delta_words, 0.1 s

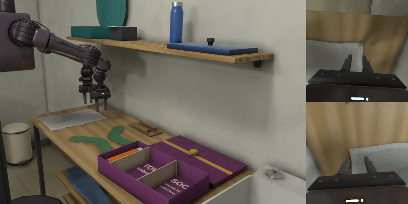R -316 542 1669, 0 100 0, -78 0 -62, 46. L -433 541 1819, 0 100 0, 79 0 62, 31. Base. Camera 607, 1 28 96, 100 -2 0

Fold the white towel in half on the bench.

R right 5 down 23 away 13 tipnear 1 tipleft 1 close 15 L right 8 down 24 away 6 tipnear 1 tipleft 1 B500500500
